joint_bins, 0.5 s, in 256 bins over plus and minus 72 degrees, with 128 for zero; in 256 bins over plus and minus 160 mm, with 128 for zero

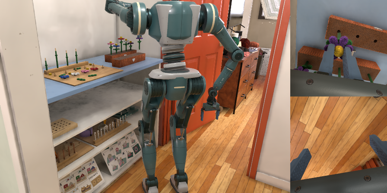R joints 1 48 -82 73 -164 27 -111, 107 -340 502, 0 0 -100, -1 100 0, 110. L joints 104 24 -102 77 -76 87 -82, 538 112 1056, 0 0 -100, -73 68 0, 17. Torso joints 433. Base. Camera -1374 455 1283, 92 -19 -36, -20 -98 1

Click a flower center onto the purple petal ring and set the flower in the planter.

128 128 128 128 128 128 128 255 125 129 127 130 126 124 128 1 128 128 128 128
